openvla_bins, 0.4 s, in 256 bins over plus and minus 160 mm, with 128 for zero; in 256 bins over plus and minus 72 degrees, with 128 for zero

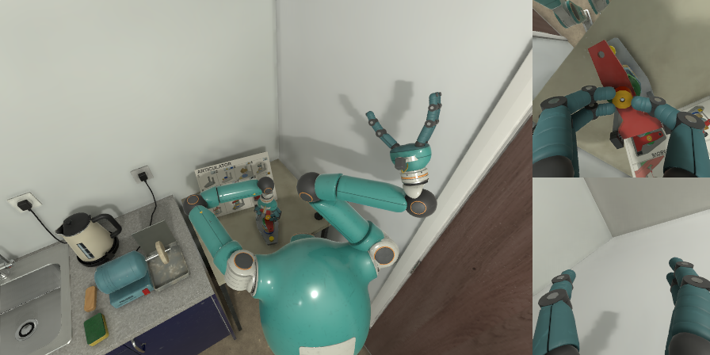R 316 -161 639, -26 -96 -12, 65 -8 -76, 126, tips 0 -75 146, 12 74 147, -12 74 147. L 11 195 1310, 5 70 72, -96 -17 23, 19, tips 0 21 129, 12 -15 131, -12 -15 131. Base. Camera 2045, -5 -69 -72

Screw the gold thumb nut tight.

128 128 128 128 128 128 255 128 128 128 128 128 128 128 128 128 128 129 128 132 177 178 8 128 127 127 128 130 127 128 130 127 128 128 128
